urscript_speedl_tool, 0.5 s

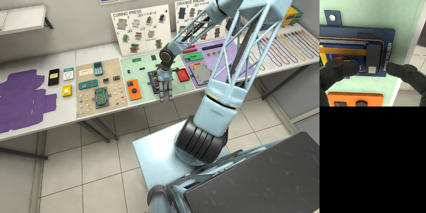R 5 797 571, -16 99 -5, 28 -1 -96, 43, tips 0 -34 158, 30 123 158, 0 32 160, -30 125 157. Base. Camera 831, 0 89 46, 100 0 0

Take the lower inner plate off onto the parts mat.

speedl(in_tool([-0.001, -0.001, 0.008, 0.01, -0.02, 0.02]), a=5)
rq_move(203)
set_thumb([0.000, 0.014, 0.000])
set_index([0.000, 0.000, 0.000])
set_middle([0.000, -0.011, 0.000])
set_ring([0.000, 0.000, 0.000])
set_base([0.000, 0.000, 0.000])
